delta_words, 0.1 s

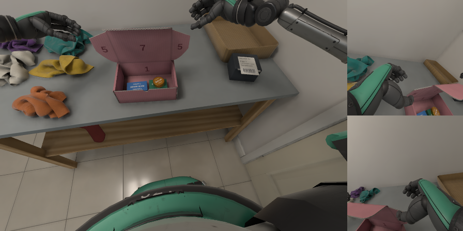R 75 241 515, -81 57 11, 0 -20 98, 51, tips 15 14 125, 21 79 125, 4 80 126, -13 80 122, -28 82 109. L -333 281 486, 88 47 9, 11 -1 -99, 51, tips 15 -14 124, 21 -79 125, 4 -80 125, -12 -81 122, -28 -83 109. Base. Camera 1283, 2 86 50, 100 -2 0

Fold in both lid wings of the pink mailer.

R right 21 down 28 away 13 tipnear 8 ccw 4 tipleft 5 close 1t500500500i500500500r500500500 L right 0 open 1t500500500i500501500m500500500r500500500l500500500 B500500500
